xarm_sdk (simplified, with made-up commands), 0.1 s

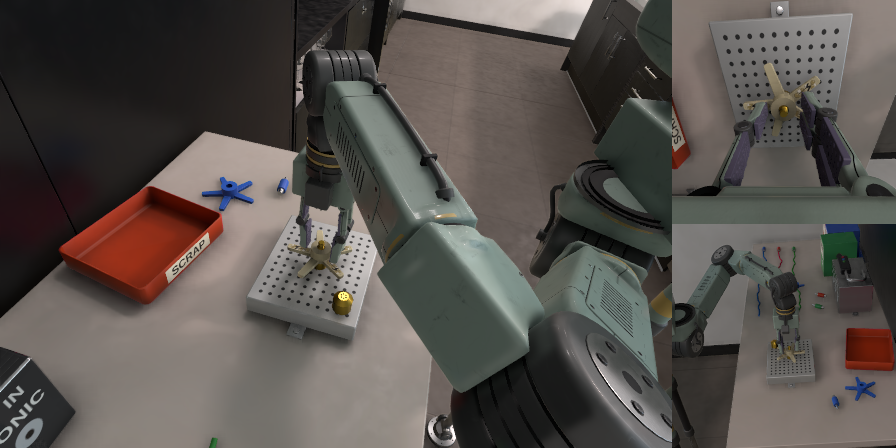R 577 -60 88, 0 0 -100, -96 29 0, 40. Base. Camera 583 367 511, -4 -74 -67, -100 -3 9
arm.set_servo_cartesian([576.5, -59.7, 88.0, -179.9, 0.1, -106.6])
arm.set_gripper_position(283)
base.move(0.0, 0.0, 0.0)

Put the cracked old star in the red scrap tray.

arm.set_servo_cartesian([577.0, -58.9, 83.6, -179.8, 0.0, -106.5])
base.move(-0.1, 0.1, 0.0)
